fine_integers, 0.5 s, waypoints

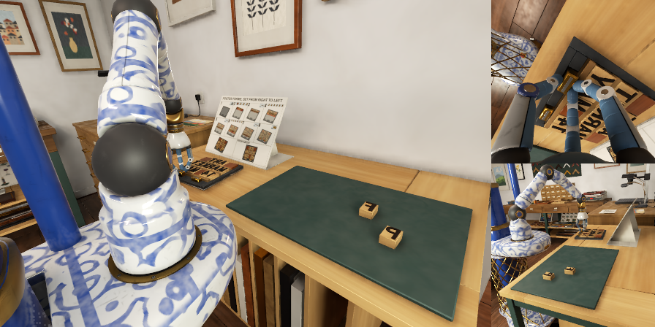R 335 426 41, 0 3 -100, 99 16 0, 14, tips 0 -28 151, 7 4 146, -8 4 147. Base. Camera -40 -371 372, 62 70 -36, 73 -68 -7
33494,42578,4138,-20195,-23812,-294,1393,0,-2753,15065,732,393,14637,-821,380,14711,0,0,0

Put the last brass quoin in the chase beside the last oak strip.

33382,42633,4072,-20366,-23898,-59,1884,0,-2979,14950,1111,745,14680,-1017,735,14676,9,-13,-1
